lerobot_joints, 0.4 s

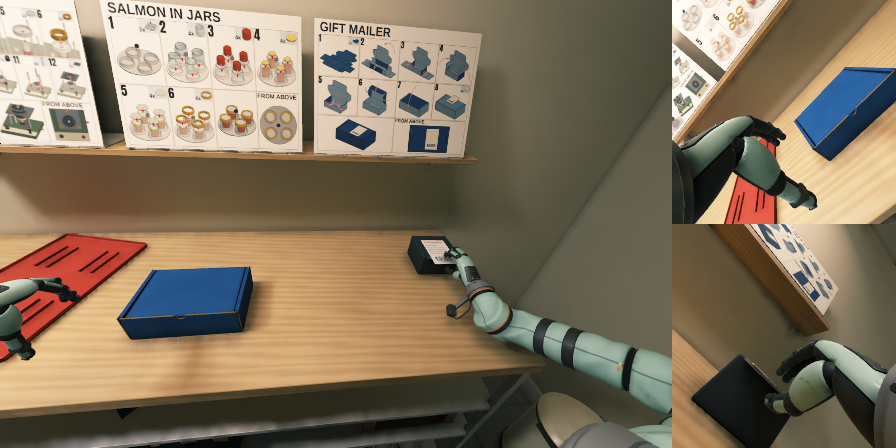R joints -24 73 1 99 -53 -47 154, 426 -626 79, 76 -37 -53, 48 -23 85, 27, tips 12 20 105, 17 59 105, 4 59 105. L joints 52 57 -25 112 82 -88 55, 549 199 181, 16 -6 -99, -91 38 -17, 76, tips 12 5 105, 18 -83 105, 3 -84 105. Torso joints 248. Base. Head -30 27. Camera 136 -47 536, 71 -45 -54, -50 -86 6
{"right_j1.pos": -24.2, "right_j2.pos": 73.0, "right_j3.pos": 1.0, "right_j4.pos": 98.7, "right_j5.pos": -52.8, "right_j6.pos": -47.5, "right_j7.pos": 154.2, "right_grip.pos": 33, "right_thumb_x.pos": 12.5, "right_thumb_y.pos": 19.7, "right_thumb_z.pos": 104.5, "right_index_x.pos": 17.4, "right_index_y.pos": 59.0, "right_index_z.pos": 105.5, "right_middle_x.pos": 3.6, "right_middle_y.pos": 58.8, "right_middle_z.pos": 105.3, "left_j1.pos": 52.5, "left_j2.pos": 57.4, "left_j3.pos": -25.3, "left_j4.pos": 112.2, "left_j5.pos": 82.0, "left_j6.pos": -88.3, "left_j7.pos": 54.5, "left_grip.pos": 94, "left_thumb_x.pos": 12.5, "left_thumb_y.pos": 4.8, "left_thumb_z.pos": 104.6, "left_index_x.pos": 18.1, "left_index_y.pos": -83.2, "left_index_z.pos": 105.3, "left_middle_x.pos": 3.5, "left_middle_y.pos": -83.7, "left_middle_z.pos": 105.3, "t1.pos": 248.5, "forward.pos": 0.0, "left.pos": 0.0, "turn_left.pos": 0.0, "pan.pos": -30.2, "tilt.pos": 26.6}

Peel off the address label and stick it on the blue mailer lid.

{"right_j1.pos": -24.1, "right_j2.pos": 73.0, "right_j3.pos": 1.1, "right_j4.pos": 98.6, "right_j5.pos": -52.8, "right_j6.pos": -47.2, "right_j7.pos": 154.0, "right_grip.pos": 25, "right_thumb_x.pos": 12.5, "right_thumb_y.pos": 23.7, "right_thumb_z.pos": 104.5, "right_index_x.pos": 17.4, "right_index_y.pos": 55.0, "right_index_z.pos": 105.4, "right_middle_x.pos": 3.6, "right_middle_y.pos": 54.8, "right_middle_z.pos": 105.3, "left_j1.pos": 52.5, "left_j2.pos": 57.4, "left_j3.pos": -25.4, "left_j4.pos": 112.1, "left_j5.pos": 82.0, "left_j6.pos": -88.3, "left_j7.pos": 54.5, "left_grip.pos": 93, "left_thumb_x.pos": 12.5, "left_thumb_y.pos": 5.4, "left_thumb_z.pos": 104.6, "left_index_x.pos": 18.0, "left_index_y.pos": -83.1, "left_index_z.pos": 105.4, "left_middle_x.pos": 3.5, "left_middle_y.pos": -83.3, "left_middle_z.pos": 105.9, "t1.pos": 248.7, "forward.pos": 0.0, "left.pos": 0.0, "turn_left.pos": 0.0, "pan.pos": -30.2, "tilt.pos": 26.6}
